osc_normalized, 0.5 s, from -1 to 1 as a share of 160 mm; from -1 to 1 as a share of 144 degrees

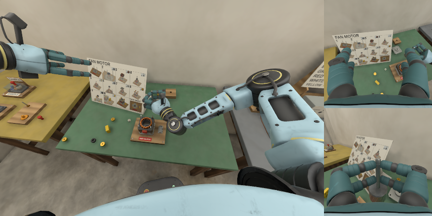R 521 -22 1052, 93 38 -3, 38 -93 0, 4, tips 19 -10 108, 19 10 108, -19 10 109, -19 -10 108. L 520 230 1240, 67 -47 -57, -58 -82 0, 112, tips 19 66 131, 19 -66 131, -19 -66 131, -19 66 131. Base. Camera 128 -12 1442, 60 -11 -79, -17 -99 0

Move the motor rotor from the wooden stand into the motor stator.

[-0.278, 0.220, -0.274, 0.005, -0.009, 0.033, 1.00, 0.000, -0.001, 0.007, 0.000, 0.000, 0.000, 0.000, -0.009, -0.005, 0.000, -0.001, 0.007, -0.001, 0.002, 0.000, 0.000, 0.000, 0.000, -1.00, 0.000, 0.000, 0.000, 0.000, 0.000, 0.000, 0.000, 0.000, 0.000, 0.000, 0.000, 0.000, 0.000, 0.000, 0.000]
